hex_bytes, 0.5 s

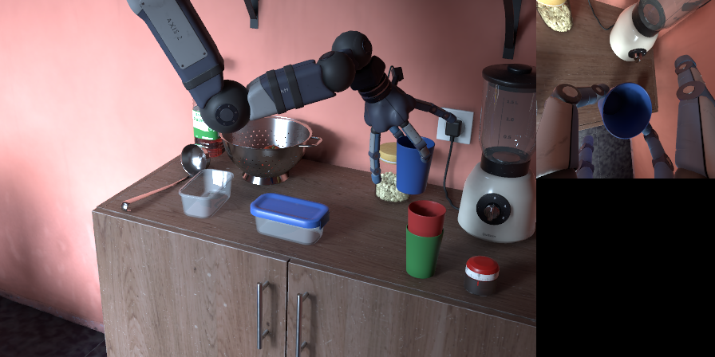R 287 532 1314, 55 82 19, 32 1 -95, 65, tips 0 -42 146, 93 0 144, 0 39 147, -93 0 144. Base. Camera 790, 0 41 91, 100 -1 0

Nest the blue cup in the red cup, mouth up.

83D9E88C87638058D7A9B800800800800800800800800800800800800800800800
